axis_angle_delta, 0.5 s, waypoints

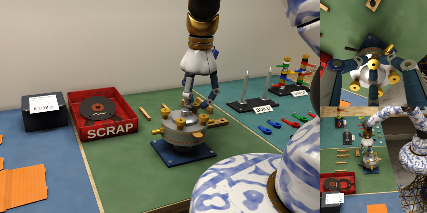R 452 -91 121, 0 0 -100, -99 13 0, 24, tips 0 -21 146, 17 10 146, -17 9 146. Base. Camera -65 379 429, 75 -52 -42, -56 -83 3

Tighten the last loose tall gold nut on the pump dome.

position: 0.0 0.0 0.1; rotation: 0.00 -0.01 1.00 66.6; gripper: 3.0; thumb: 0.0 -0.3 0.1; index: 0.3 0.1 0.1; middle: -0.2 0.1 0.1
base: 0.0 0.0 0.0
